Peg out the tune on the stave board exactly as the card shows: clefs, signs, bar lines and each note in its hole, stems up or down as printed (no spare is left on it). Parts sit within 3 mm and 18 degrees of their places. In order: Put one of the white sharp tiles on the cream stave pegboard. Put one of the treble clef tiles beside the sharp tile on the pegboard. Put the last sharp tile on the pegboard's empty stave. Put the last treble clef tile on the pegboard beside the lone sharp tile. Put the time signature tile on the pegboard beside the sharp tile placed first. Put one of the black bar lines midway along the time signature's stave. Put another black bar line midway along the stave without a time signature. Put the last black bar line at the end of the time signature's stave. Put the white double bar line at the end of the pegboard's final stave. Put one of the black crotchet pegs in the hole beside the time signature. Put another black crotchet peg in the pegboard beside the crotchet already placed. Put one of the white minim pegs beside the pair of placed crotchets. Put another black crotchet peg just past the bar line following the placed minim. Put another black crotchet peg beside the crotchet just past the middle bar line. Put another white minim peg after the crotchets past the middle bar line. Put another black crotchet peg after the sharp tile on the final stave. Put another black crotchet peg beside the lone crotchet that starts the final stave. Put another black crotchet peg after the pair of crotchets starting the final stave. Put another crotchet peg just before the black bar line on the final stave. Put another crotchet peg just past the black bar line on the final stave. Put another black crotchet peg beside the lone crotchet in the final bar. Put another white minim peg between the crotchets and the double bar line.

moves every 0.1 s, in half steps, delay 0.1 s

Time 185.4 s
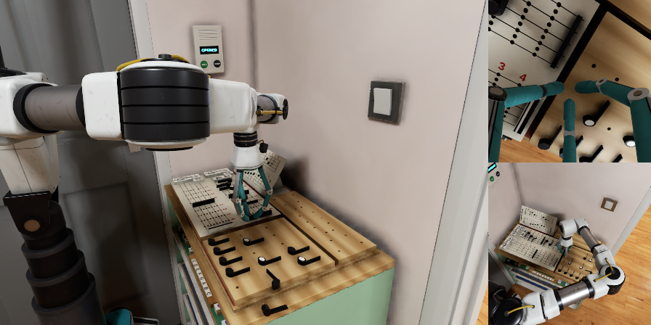C520 R502598418500600501541501409016t500485699i512507700m487507699e478508336

R506508413
R504508439
R501504468
R499502485
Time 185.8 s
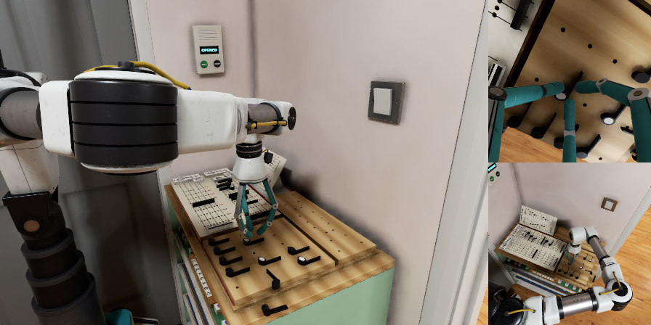C520 R504599403500600501541500409016t500485699i512507700m487507699e471510323

hold
hold
hold
R498506501
R498514501
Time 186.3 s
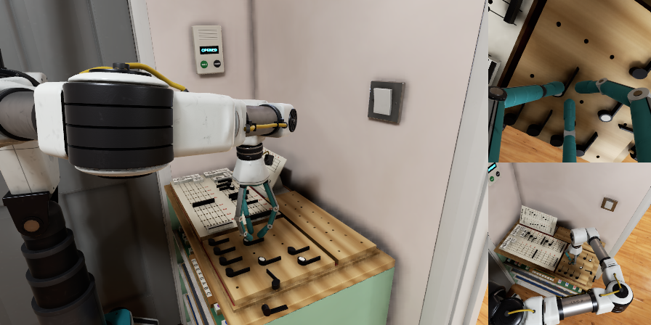C520 R504600402500600500541500409016t500485699i512507700m487507699e470510321

R498522501
R498526501
R498522501
R498514501
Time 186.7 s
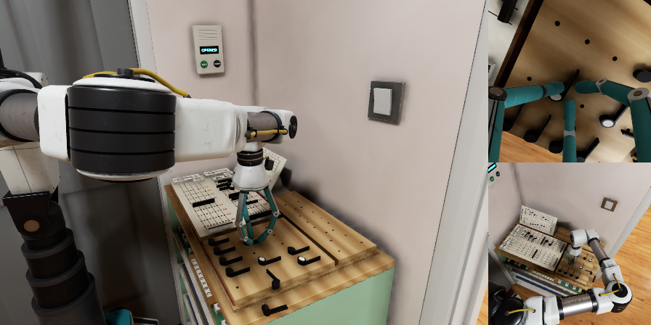C520 R504604402500600500541500409016t500485699i512507700m487507699e470511322

R498506501
hold
hold
Rt500503500i498498500m502499500
Rt500505500i496497500m504498500
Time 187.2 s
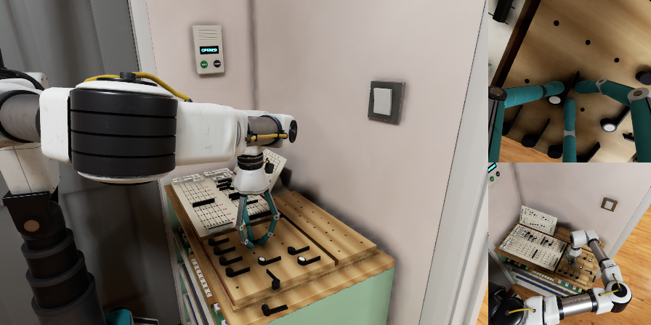C520 R504605402500600500541500409016t500485699i512507699m487507699e470512322

Rt500505500m504498500
Rt500505500i495497500m504498500
Rt500505500i495498500m504498500
Rt500500499i495497500m504498500
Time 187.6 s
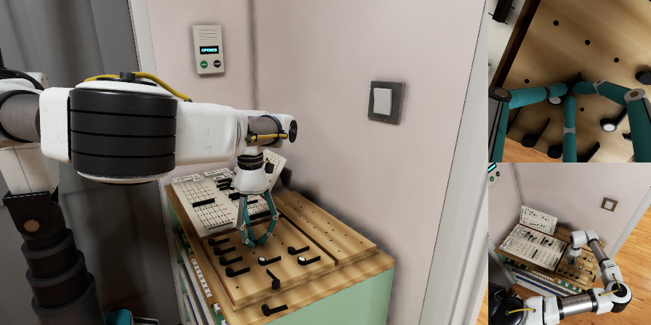C520 R504605402500600500541500409008t500490700i510505700m491505699e470512322

Rt500499499i494496499m504497500
Ri493496499m499500500
Rt500507499i496497498m504497498
Rt500512496i488493494m511493494
